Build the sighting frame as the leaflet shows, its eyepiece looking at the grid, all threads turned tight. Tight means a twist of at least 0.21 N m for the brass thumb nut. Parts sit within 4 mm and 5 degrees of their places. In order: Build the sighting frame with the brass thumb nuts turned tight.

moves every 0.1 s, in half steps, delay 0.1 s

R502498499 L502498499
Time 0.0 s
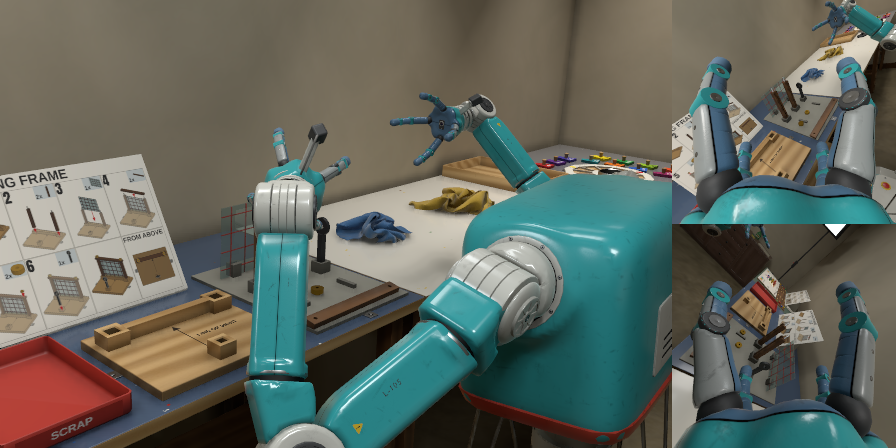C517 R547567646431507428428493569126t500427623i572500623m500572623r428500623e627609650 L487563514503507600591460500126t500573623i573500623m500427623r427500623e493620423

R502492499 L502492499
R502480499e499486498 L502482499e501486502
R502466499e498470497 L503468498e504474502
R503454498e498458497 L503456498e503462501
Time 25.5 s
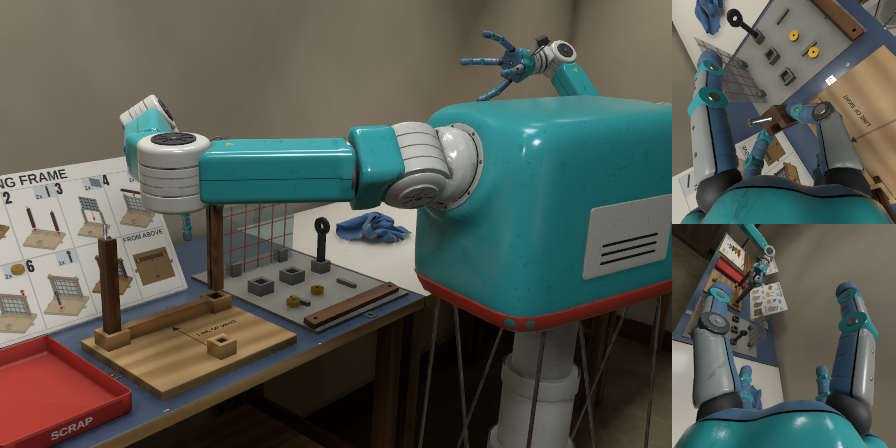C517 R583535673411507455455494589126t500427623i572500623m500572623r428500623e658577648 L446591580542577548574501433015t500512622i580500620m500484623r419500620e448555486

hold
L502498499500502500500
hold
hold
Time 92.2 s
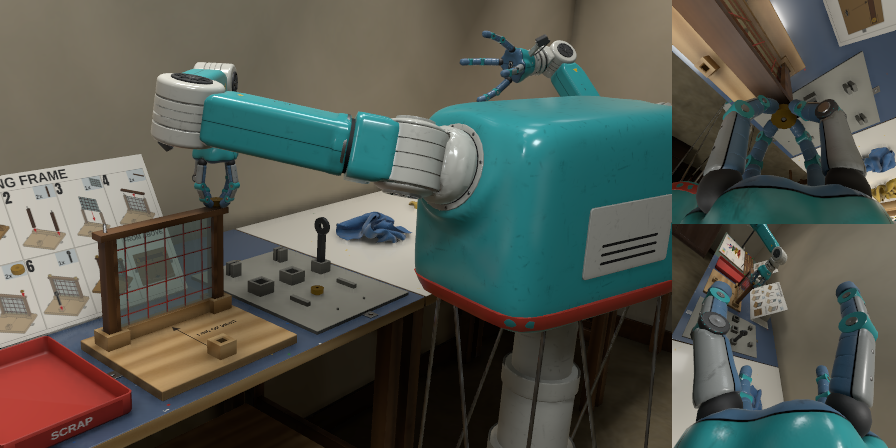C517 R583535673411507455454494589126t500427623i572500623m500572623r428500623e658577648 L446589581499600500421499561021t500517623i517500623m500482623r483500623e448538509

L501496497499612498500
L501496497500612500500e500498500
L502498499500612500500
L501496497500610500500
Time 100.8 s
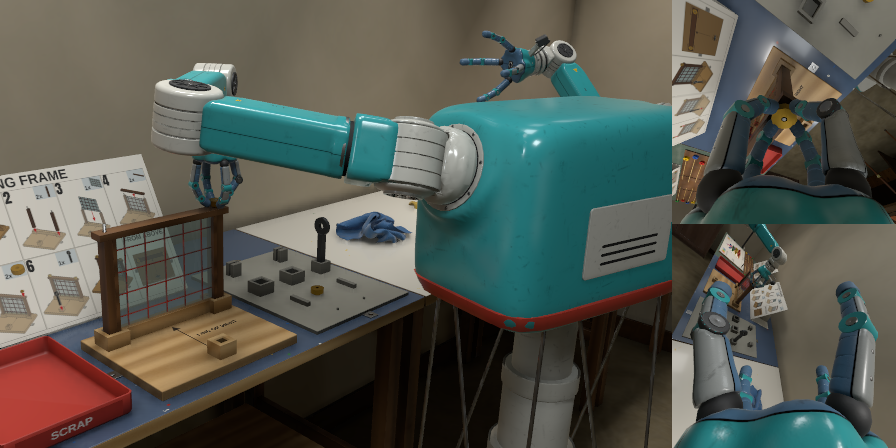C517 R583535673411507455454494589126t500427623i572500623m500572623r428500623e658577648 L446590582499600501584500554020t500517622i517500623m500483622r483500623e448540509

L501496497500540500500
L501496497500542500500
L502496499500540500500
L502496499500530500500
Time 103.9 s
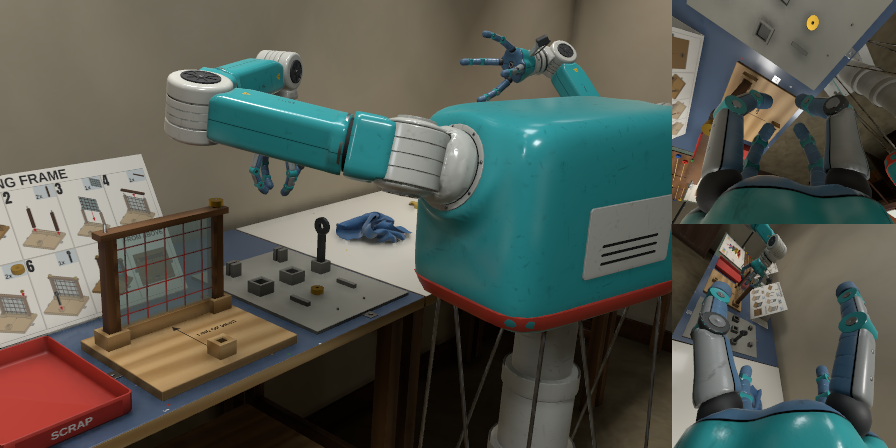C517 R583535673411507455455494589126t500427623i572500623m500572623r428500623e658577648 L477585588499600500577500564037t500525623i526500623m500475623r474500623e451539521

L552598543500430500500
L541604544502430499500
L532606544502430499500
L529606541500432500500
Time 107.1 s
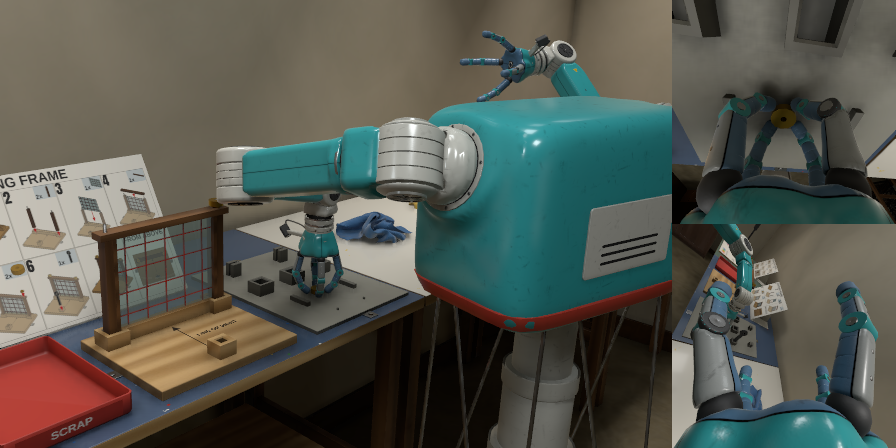C517 R583535673411507455455494589126t500427623i572500623m500572623r428500623e658577648 L494643609500600500483500598025t500519623i520500623m500480624r479500623e464570545

Lt500500499i497500500m500501499r505500500
Lt500495498i495500498m500508497r505500498
Lt500489495i488500494m500516493r512500494
Lt500484493i481500490m500522489r518500490
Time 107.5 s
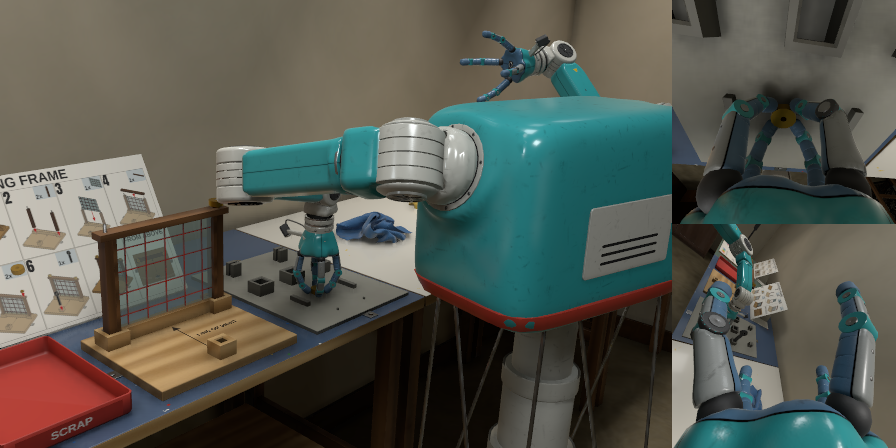C517 R583535673411507455455494589126t500427623i572500623m500572623r428500623e658577648 L494642609500600500483500598024t500518624i519500624m500481624r482500624e464570545

Lt500485492i480500489m500522488r519500489
hold
hold
L501486497r518500490
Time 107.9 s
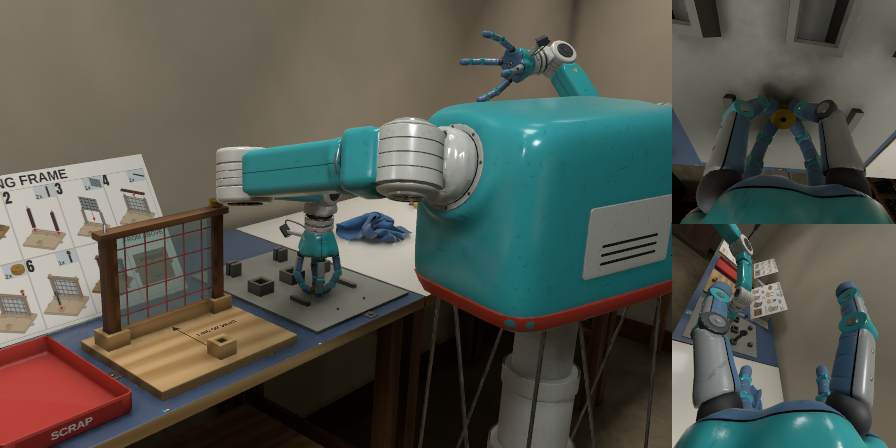C517 R583535673411507455454494589126t500427623i572500623m500572623r428500623e658577648 L494643609500600500483500598020t500516623i517500623m500482623r483500623e464570545

L501474497500498500500
L498454496500492500500
L494434492500482500500
L485412485500466500500
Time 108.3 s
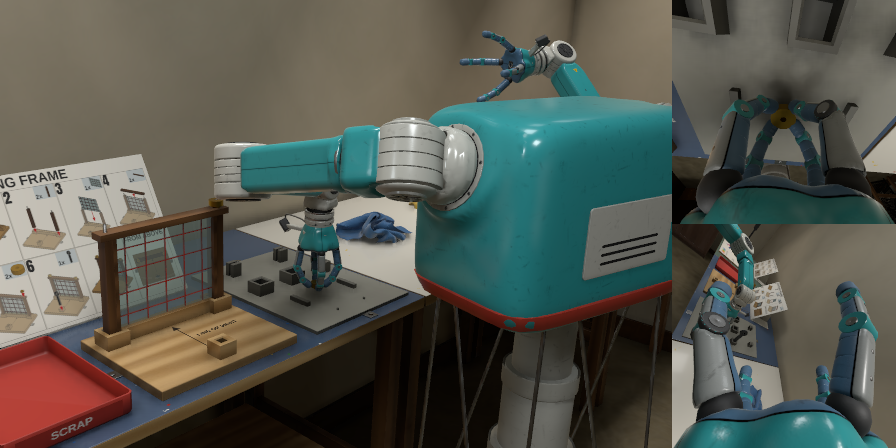C517 R583535673411507455454494589126t500427623i572500623m500572623r428500623e658577648 L494638608500600500480500598020t500516623i517500623m500482623r483500623e463567545

L481398476500452500500
L474390468500436500500
L470386464500426500500
L467386463500424500500
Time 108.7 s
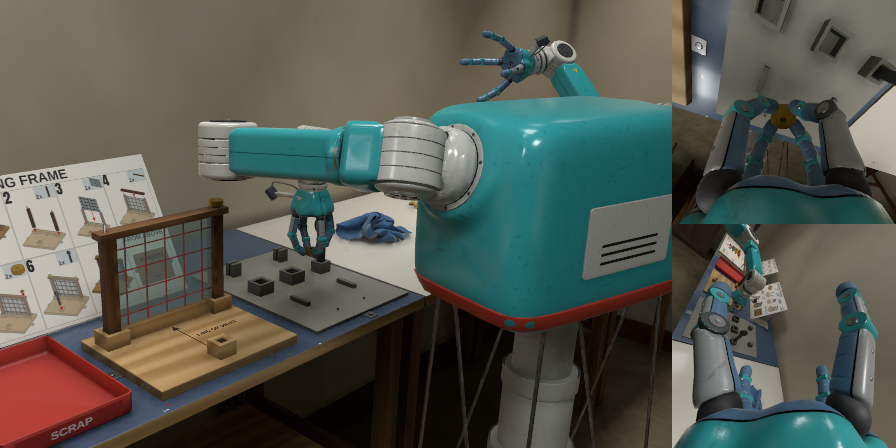C517 R583535673411507455454494589126t500427623i572500623m500572623r428500623e658577648 L490617604500600501447499585020t500516623i517500623m500482623r483500623e457556539

L465386464498422501500
L461390460497422499500e484434452
L454396456499422498500e485438447
L444408453500422500500
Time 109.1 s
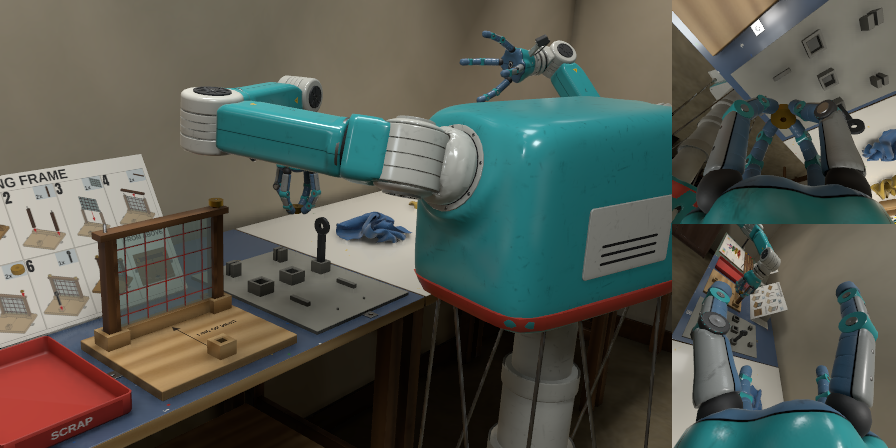C517 R583535673411507455454494589126t500427623i572500623m500572623r428500623e658577648 L482593596500600501409499542020t500516623i517500623m500482623r483500623e453543529

L433420450500422500500
L420442443498422501500
L412460440498422501500
L405480435500424500500
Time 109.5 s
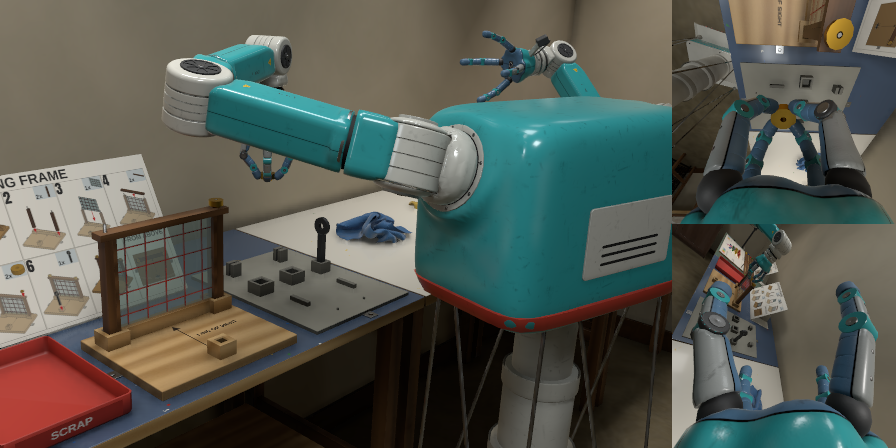C517 R583535673411507455454494589126t500427623i572500623m500572623r428500623e658577648 L467576584500600501401500484020t500516623i517500623m500482623r483500623e450534514

L401494432500424500500
L402502430498422501500
L404504429498422501500
L404506424500422500500
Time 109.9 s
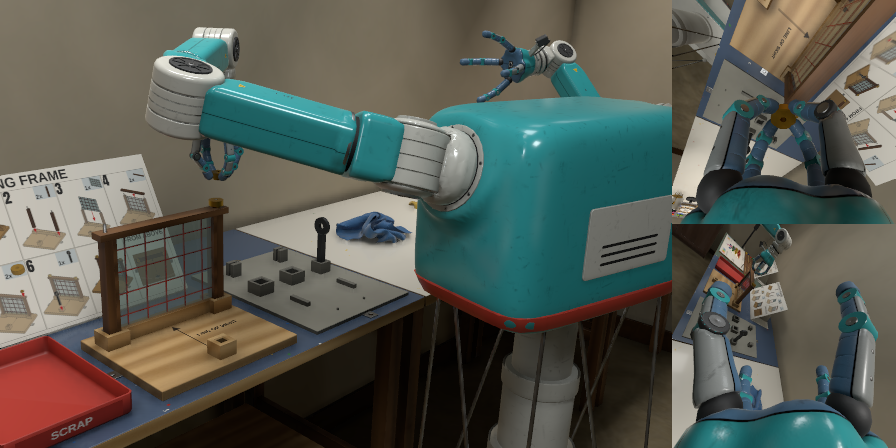C517 R583535673411507455454494589126t500427623i572500623m500572623r428500623e658577648 L446574570500600500426500432020t500516623i517500623m500482623r483500623e449532498

L405508423500424500500
L407508422498424501500
L408508424498424501500
L415512429501430502500
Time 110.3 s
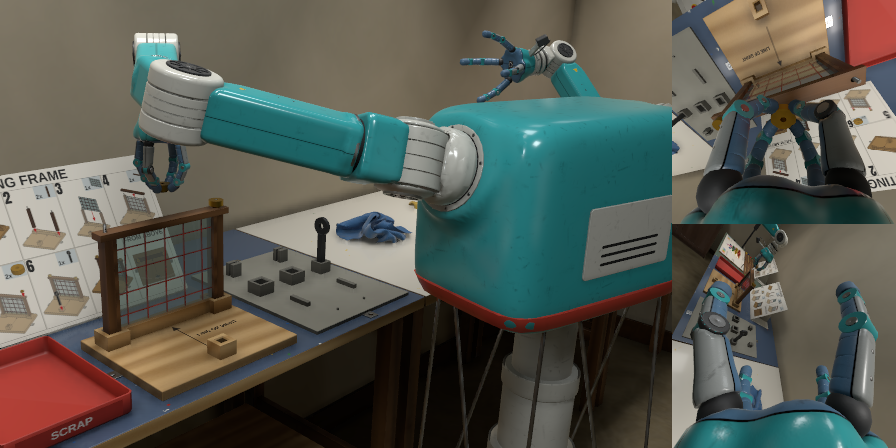C517 R583535673411507455454494589126t500427623i572500623m500572623r428500623e658577648 L425576553500600500476500403020t500516623i517500623m500482623r483500623e451532486

L430514440501440502500
L449516455498456501500
L467518472498472501500
L485516488500488500500
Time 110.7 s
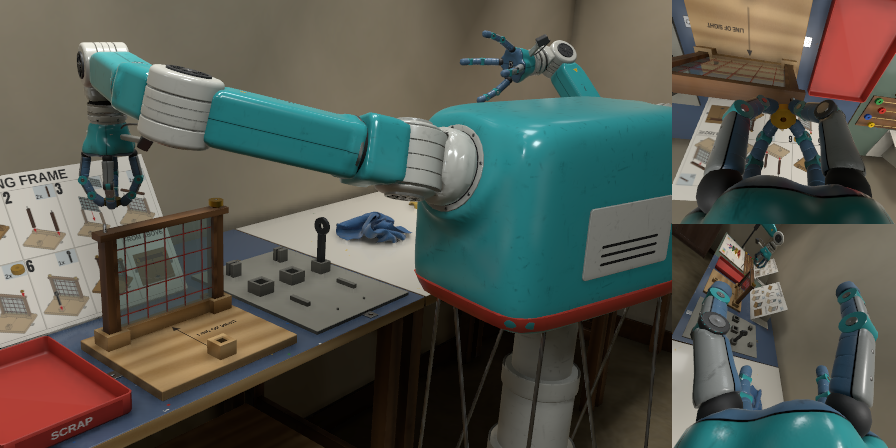C517 R583535673411507455454494589126t500427623i572500623m500572623r428500623e658577648 L410580540501600500522500402020t500516623i517500623m500482623r483500623e452533482

L497510495
L502504499501500502500
Lm501521489
hold
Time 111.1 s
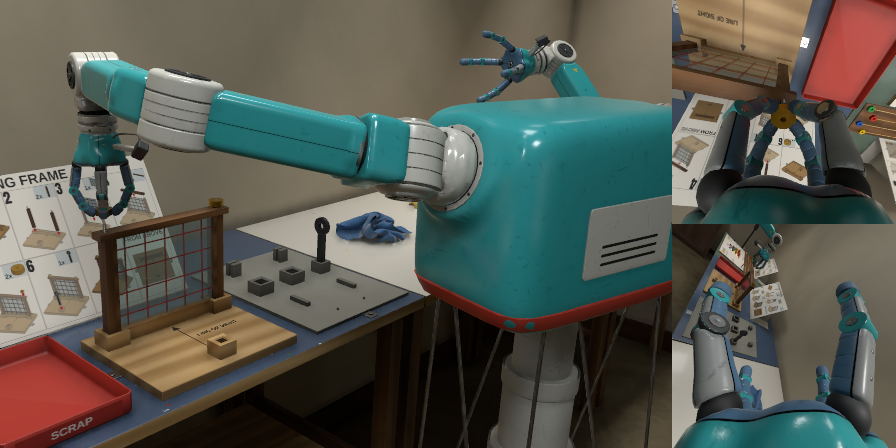C517 R583535673411507455455494589126t500427623i572500623m500572623r428500623e658577648 L408583539500600500527500404020t500516623i517500623m500482623r483500623e451534481

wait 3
L502500499
L502504499
L501506497501500497500
L501508497
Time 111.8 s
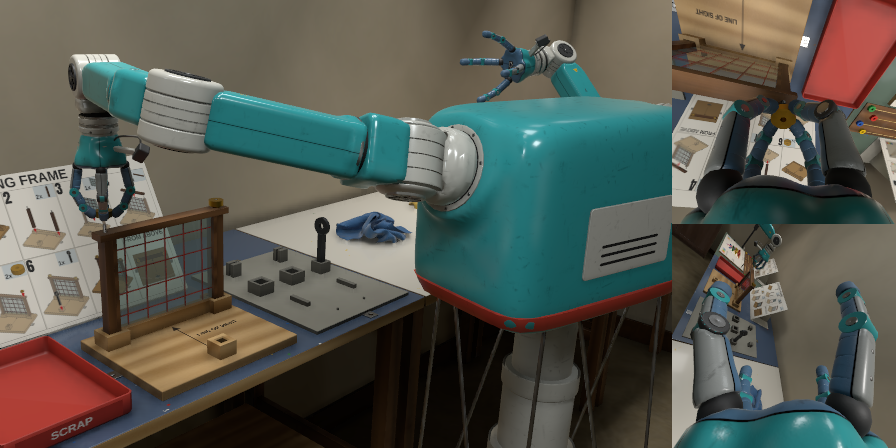C517 R583535673411507455455494589126t500427623i572500623m500572623r428500623e658577648 L408584539500600500527500404020t500516623i517500623m500482623r483500623e451534481

L502510499
L502510499
L502508499
L501508497
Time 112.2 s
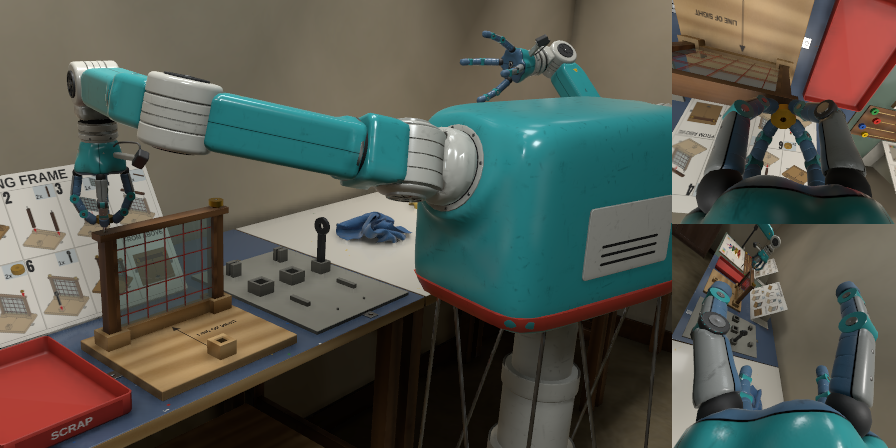C517 R583535673411507455455494589126t500427623i572500623m500572623r428500623e658577648 L408587539501600500527500404020t500516623i517500623m500482623r483500623e451535481

L501508497i480499489m501521489r518499490
L502506499i480499489m501521489r518499490
L502504499i480499489m501521490r518499490
L502502499i480499489m501521490r518499490
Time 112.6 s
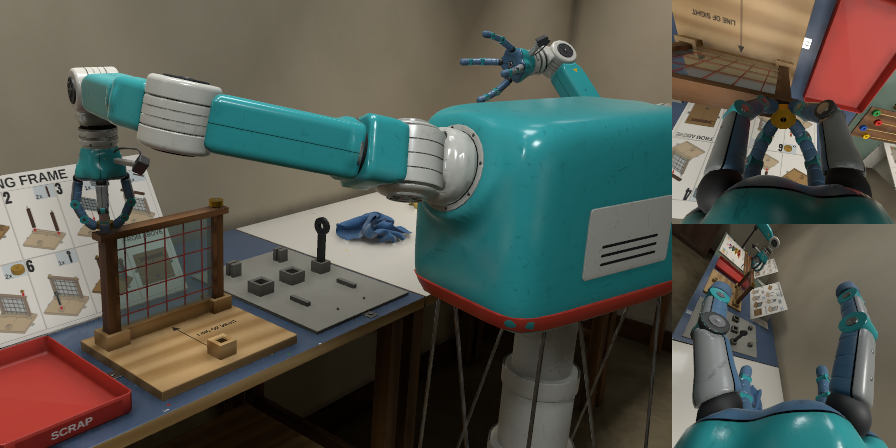C517 R584535673411507455455494589126t500427623i572500623m500572623r428500623e658577648 L408589539501600501527500404020t500516623i517500623m500482624r483500623e451535481

Li480499489m501521490r518499490
L501498497i480499489m501521489r518499490
Li480499489m501521489r518499490
Li480499489m501521489r518499490
Li480499489m501521489r518499490
Li480499489m501521489r518499490
Li480499489m502521489r518499490
L500498500500514500500i480499489m502521489r518499490
L500498500500542500500i480499489m502521489r518499490
L502498499500570500500i480499489m502521489r518499490
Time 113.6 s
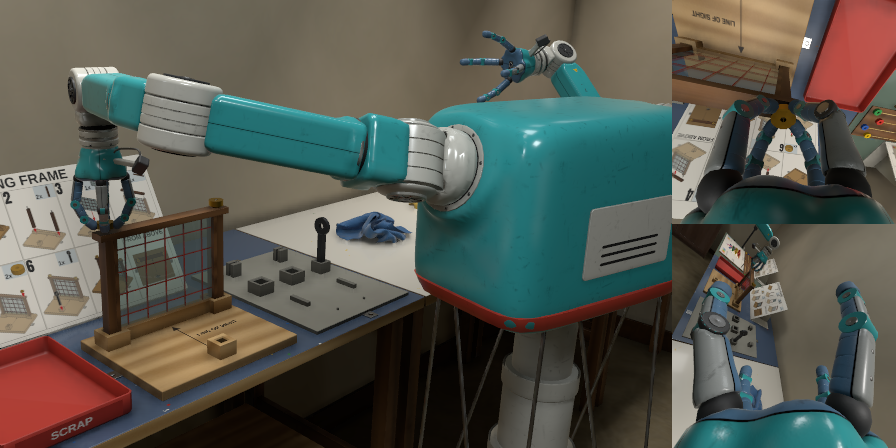C517 R583535673411507455454494589126t500427623i572500623m500572623r428500623e658577648 L408589539501600501523500403020t500516623i517500623m500482624r483500623e451535481

L501498497500594500500i480499489m502521489r518499490
L500498500500608500500i480499489m502521489r518499490
L500498500500612500500i480499489m502521489r518499490
L502498499498612501500i480499489m502521489r518499490
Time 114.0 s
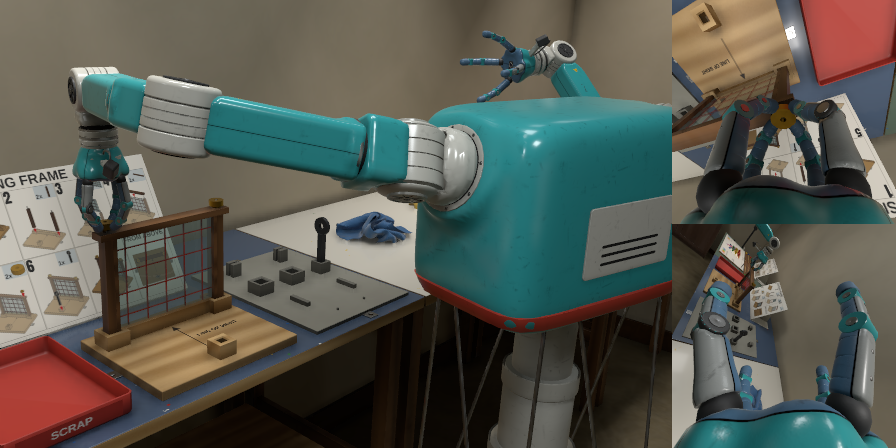C517 R583535673411507455454494589126t500427623i572500623m500572623r428500623e658577648 L408589539501600500459500409020t500516623i517500623m500482624r483500623e451536481

L502498499498612501500i480499489m502521489r518499490
L502498499500612500500i480499489m502521489r518499490
L502498499500612500500i480499489m502521489r518499490
L502498499500612500500i480499489m502521489r518499490
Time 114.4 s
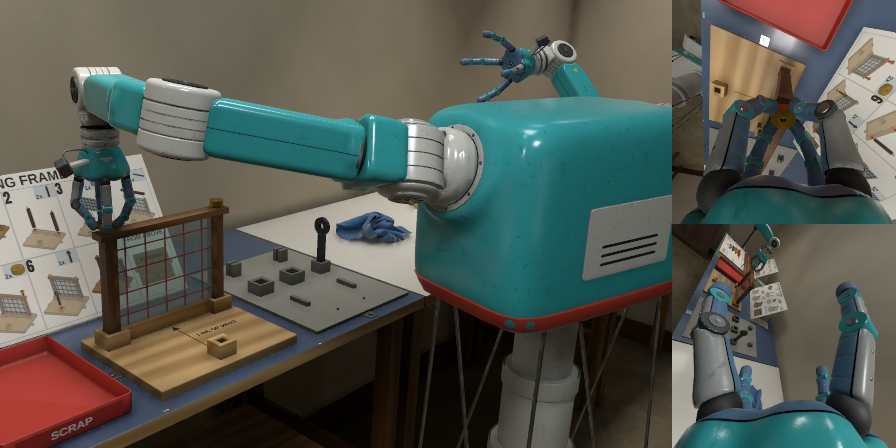C517 R583535673411507455455494589126t500427623i572500623m500572623r428500623e658577648 L408589539499600499402499479020t500516623i517500623m500482624r483500623e451537481

L502498499500612500500i480499489m502521489r518499490
L502498499500612500500i480499489m502521489r518499490e503494496
L502498499498612501500i480499489m502521489r518499490
L502498499498612501500i480499489m502521489r518499490
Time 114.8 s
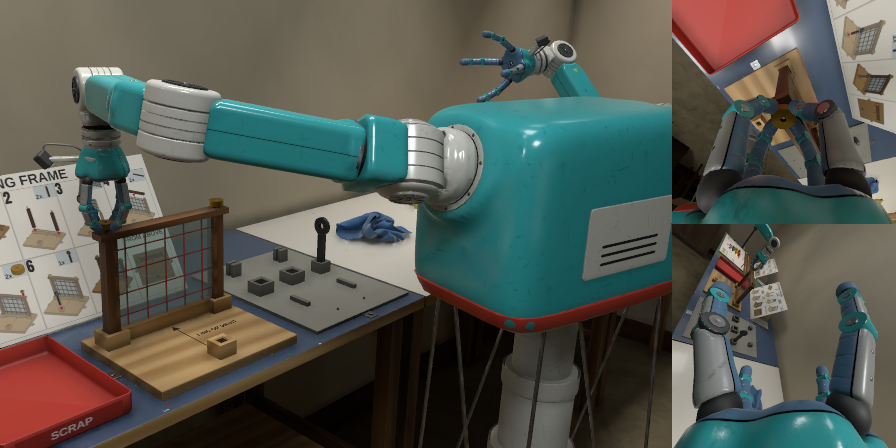C517 R583535673411507455454494589126t500427623i572500623m500572623r428500623e658577648 L408589539499600499413499550020t500516623i517500623m500482624r483500623e451536481

L502498499500614500500i480499489m502521489r518499490
L502498499500612500500i480499489m502521489r518499490
L501498497500612500500i480499489m502521489r518499490
L501498497500612500500i480499489m502521489r518499490
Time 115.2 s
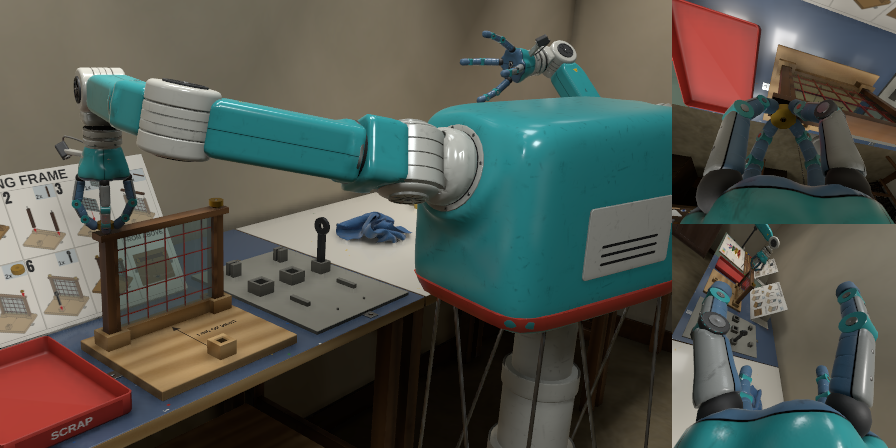C517 R583535673411507455454494589126t500427623i572500623m500572623r428500623e658577648 L408589539498600500480500598020t500516623i517500623m500482624r483500623e451537480

L501498497500612500500i480499489m502521489r518499490
L501498497500612500500i480499489m502521489r518499490
L501498497500612500500i480499489m502521489r518499490
L501498497500612500500i480499488m502521489r518499490
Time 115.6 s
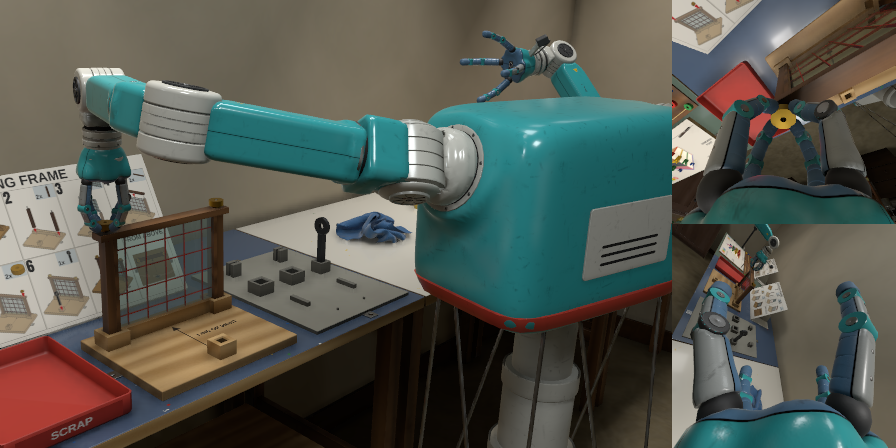C517 R583535673411507455454494589126t500427623i572500623m500572623r428500623e658577648 L408589539498600501559500581020t500516623i517500623m500482624r483500623e451537479

L501498497500612500500i480499488m502521489r518499490e499496503
L502498499500612500500i480499489m502521489r518499490
L501498497500612500500i480499489m502521489r518499490
L499498498498612501500i480499489m502521489r518499490
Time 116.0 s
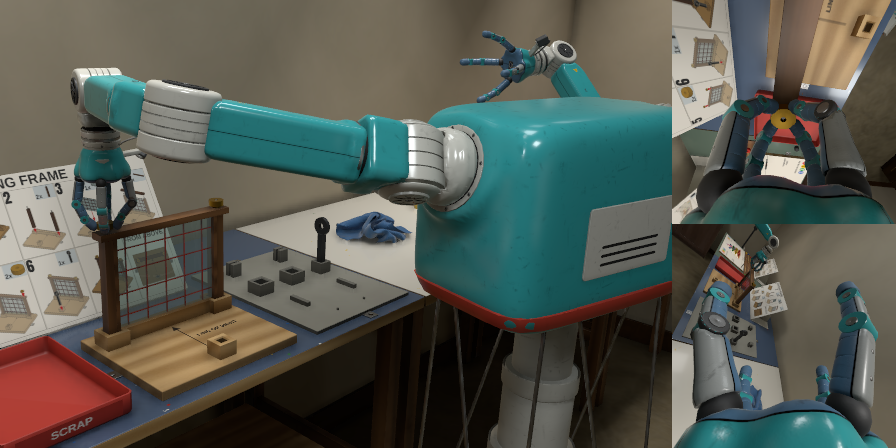C517 R583535673411507455454494589126t500427623i572500623m500572623r428500623e658577648 L408589539499600502599501510020t500516623i517500623m500482624r483500623e451537479

L499498498498612501500i480499489m502521489r518499490
L501498497499588498500i480499489m502521489r518499490
L502498499499542498500i480499489m502521489r518499490
Li480499489m502521489r518499490
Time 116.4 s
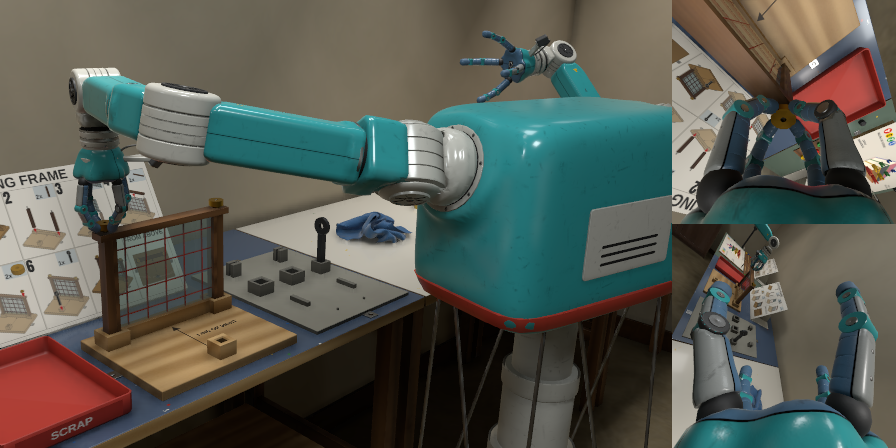C517 R583535673411507455455494589126t500427623i572500623m500572623r428500623e658577648 L408589539501600501576500435020t500516623i517500623m500482624r483500623e451538480

Li480499489m502521489r518499490
Li480499489m502521489r518499490
Li480499489m502521489r518499490
Lt500489495i485499492m502516492r514499493
L502498499500496500500t500496499i495500498m501506498r505500498
L501498497500488500500t500501500i501500500m500499500r499500500
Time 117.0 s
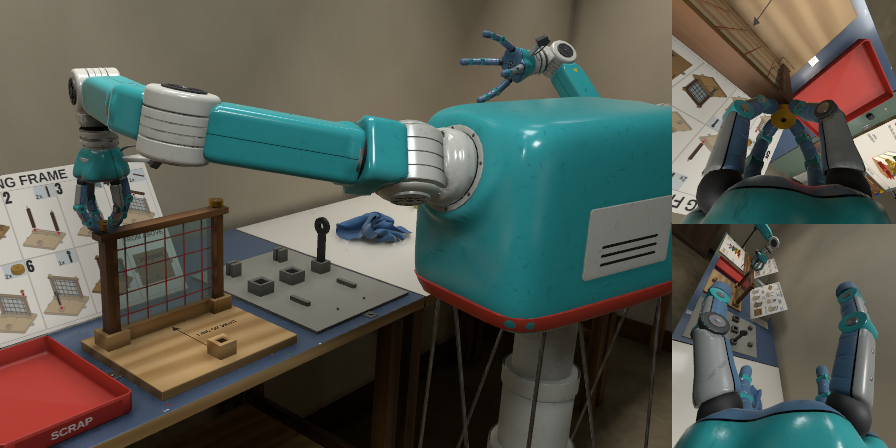C517 R583535673411507455455494589126t500427623i572500623m500572623r428500623e658577648 L408589539501600501575500434020t500516623i517500623m500482624r483500623e451538480

L501498497500472500500t500502500i502500500m500498500r498500500
L499498498500452500500t500503500i503500500m500497500r497500500
L500498500500422500500t500504500i504500500m500496500r496500500
L500498500500396500500i503500500r497500500
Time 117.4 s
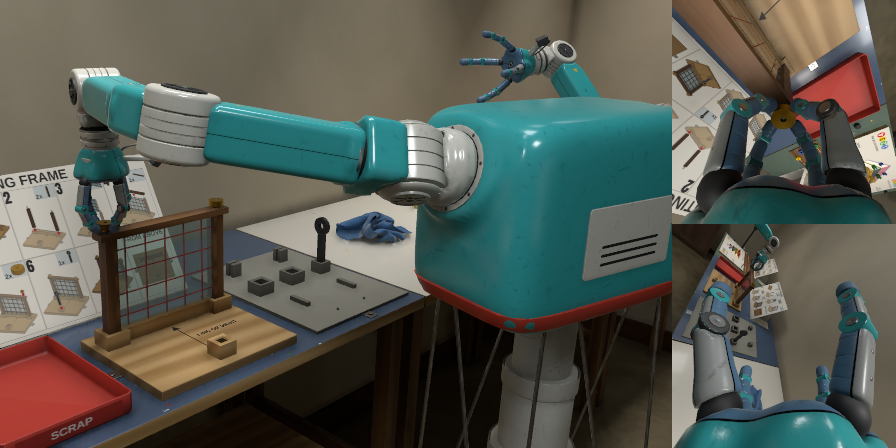C517 R583535673411507455455494589126t500427623i572500623m500572623r428500623e658577648 L408589539500600501588500452026t500519624i520500623m500480624r481500623e451538480

L502496499500384500500i501500500m500498499
L500496500498382501500t500501499
L500496500498382501500e503490501
L502498499500382500500
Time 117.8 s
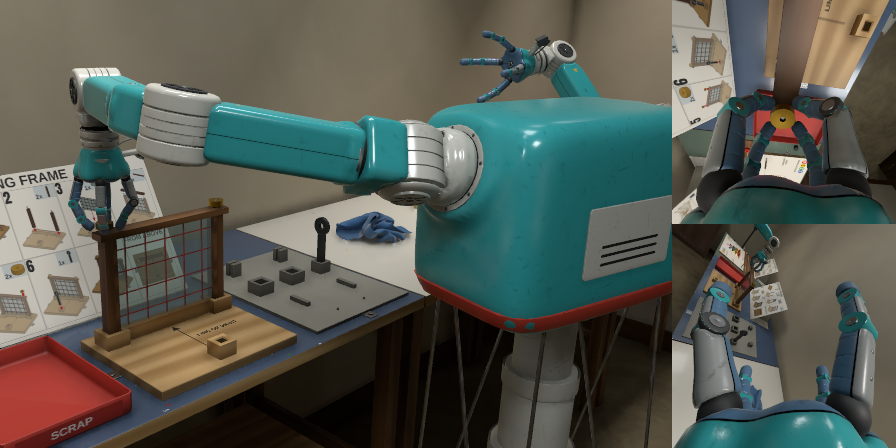C517 R583535673411507455454494589126t500427623i572500623m500572623r428500623e658577648 L408589539500600500591500541032t500522623i522500623m500477623r478500623e451537480

L502496499502382499500i501500500
L501498497500382500500
L499498498500382500500
L502498499500382500500
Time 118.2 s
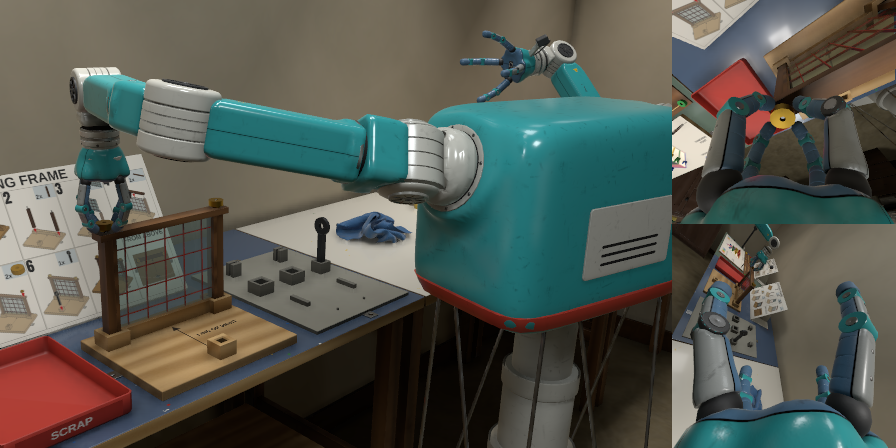C517 R583535673411507455455494589126t500427623i572500623m500572623r428500623e658577648 L408589539500600500526500597032t500522623i523500623m500477623r478500623e451537480

L502496499500382500500
L501496497500382500500m500501500
L499498498501382502500
L502498499500382500500
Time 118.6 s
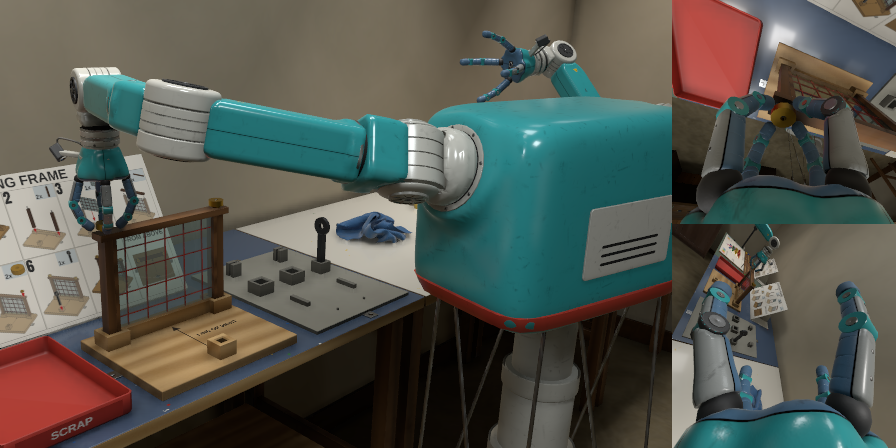C517 R583535673411507455454494589126t500427623i572500623m500572623r428500623e658577648 L408589539500600501451499587032t500522623i523500623m500477623r478500623e451537480

L502498499500382500500
L500496500500382500500
L502496499500382500500
L502498499500382500500e504492498
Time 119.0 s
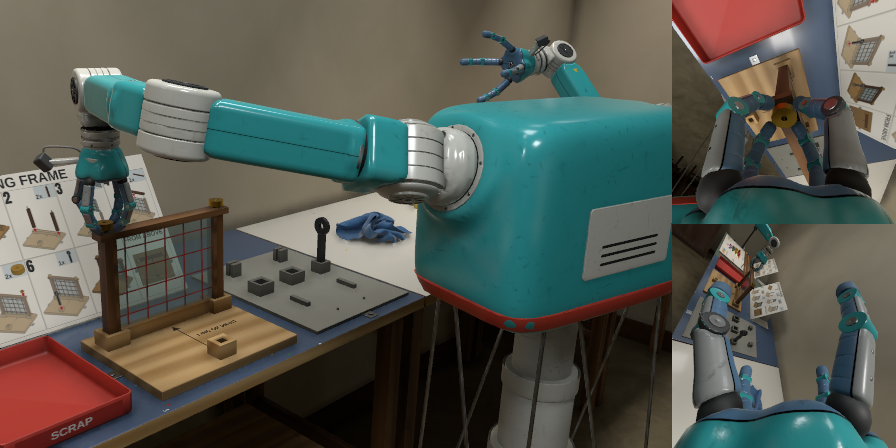C517 R583535673411507455454494589126t500427623i572500623m500572623r428500623e658577648 L408589539499600500402499518031t500522623i523500623m500478623r478500623e451537480

L501498497500382500500
L499496498502382499500
L501498497502382499500
L501498497500382500500
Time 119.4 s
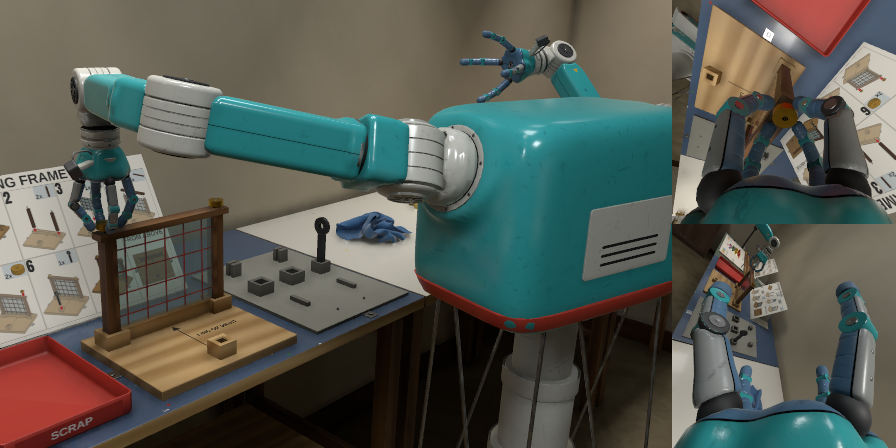C517 R583535673411507455454494589126t500427623i572500623m500572623r428500623e658577648 L408589539500600501424500435031t500522623i523500623m500478623r478500623e451536480

L502498499500382500500
L502496499500388500500
L501496497500414500500
L499498498500446500500
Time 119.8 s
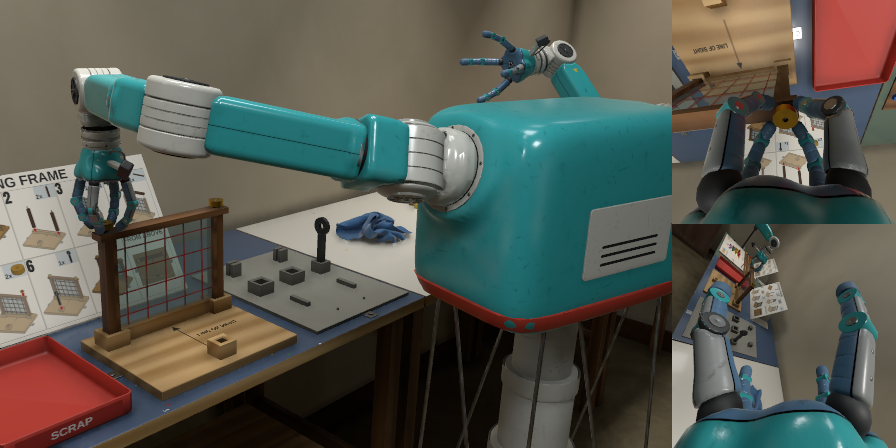C517 R583535673411507455454494589126t500427623i572500623m500572623r428500623e658577648 L408589539499600501500501400031t500522623i523500623m500478623r478500623e451536480

L500498500500474500500
hold
hold
Lt500497500i496500500m500504500r504500500
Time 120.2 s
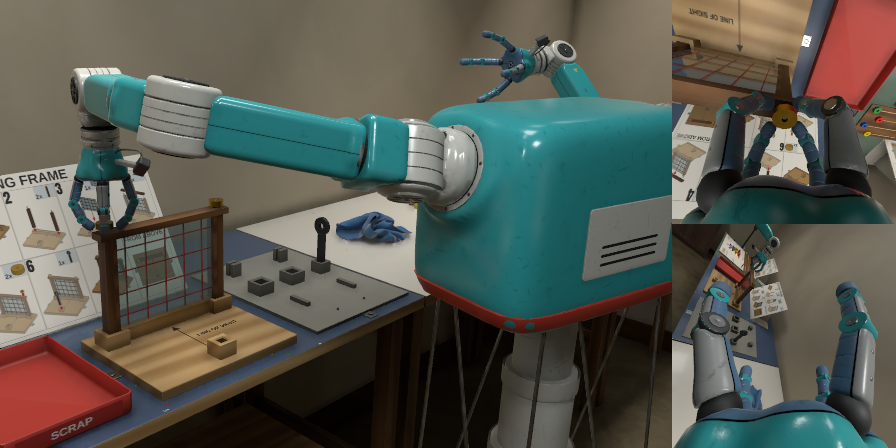C517 R583535673411507455455494589126t500427623i572500623m500572623r428500623e658577648 L408589539499600500525500403031t500522623i523500623m500478623r478500623e451536481

Lt500496500i495500500r505500500
Lt500496500m500505500
L501498497500506500500t500496500i495500500m500505500r505500500
L501498497500530500500t500499500i495500500m500505500r501500500
L501498497500558500500t500498499i496500498m500504498r504500498
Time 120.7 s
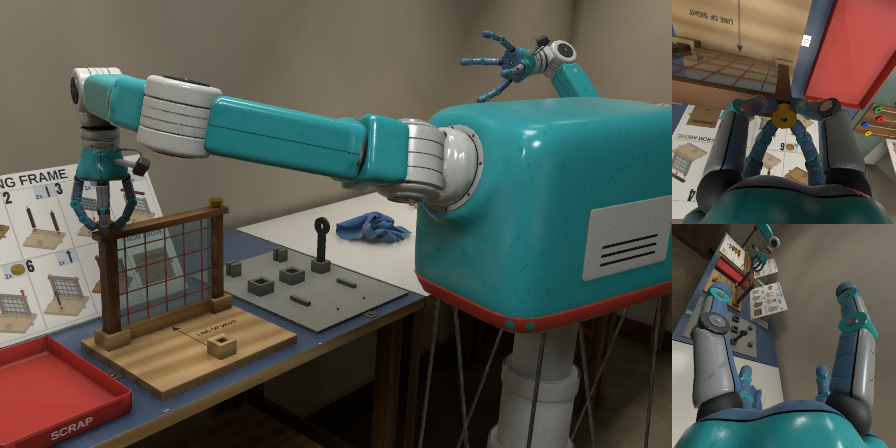C517 R583535673411507455455494589126t500427623i572500623m500572623r428500623e658577648 L408589539499600500523500403024t500519623i519500623m500482623r481500623e451536480

L502498499500584500500t500493496i489500494m500511494r512500494
L502498499500602500500t500488494i484500491m500517491r518500491
L502496499500610500500t500491495i487500493m500513493r514500493e499496503
L502496499500612500500t500491496i488500494
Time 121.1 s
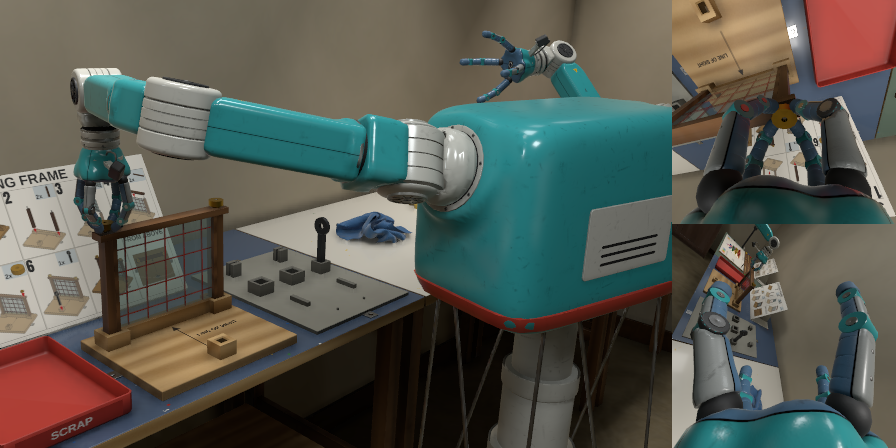C517 R583535673411507455454494589126t500427623i572500623m500572623r428500623e658577648 L408589539500600501466500406021t500518622i517500623m500483623r483500623e451536480

L501496497500612500500
L501496497500612500500
L502496499500612500500
L502496499501612502500
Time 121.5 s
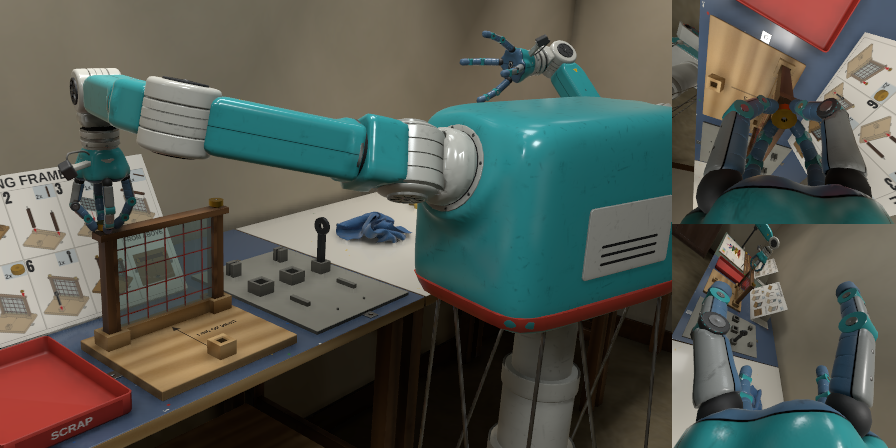C517 R583535673411507455454494589126t500427623i572500623m500572623r428500623e658577648 L408589539500600500407500462021t500518622i517500623m500483623r483500623e451536480

L500496500501612502500
L501496497500612500500
L501496497500612500500
L502496499500612500500
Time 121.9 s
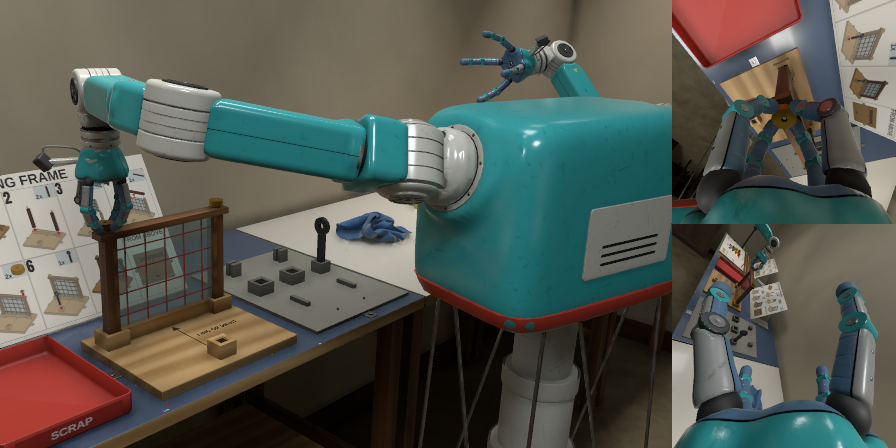C517 R583535673411507455454494589126t500427623i572500623m500572623r428500623e658577648 L408589539500600501410499544021t500518622i517500623m500483623r483500623e451537480

L502496499500612500500e499498503
L502496499500612500500
L502496499501612502500
L502496499501614502500
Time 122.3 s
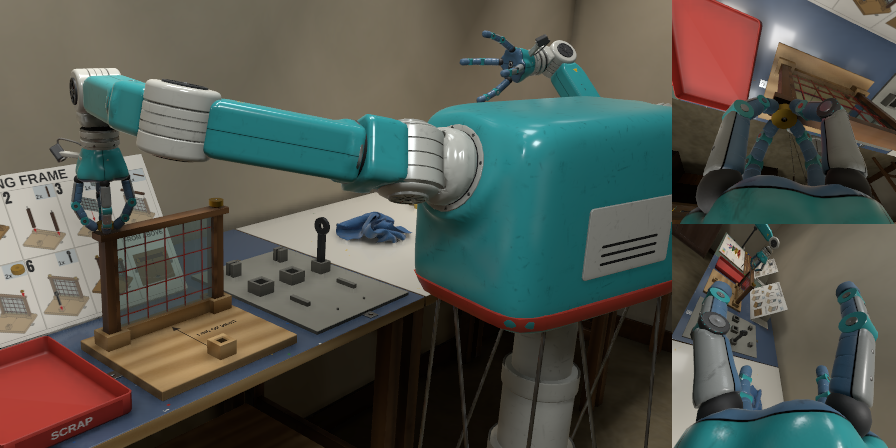C517 R583535673411507455454494589126t500427623i572500623m500572623r428500623e658577648 L408589539500600500472500596021t500518622i517500623m500483623r483500623e451537480

L502496499500612500500
L502496499500612500500
L502496499500612500500
L501496497500612500500
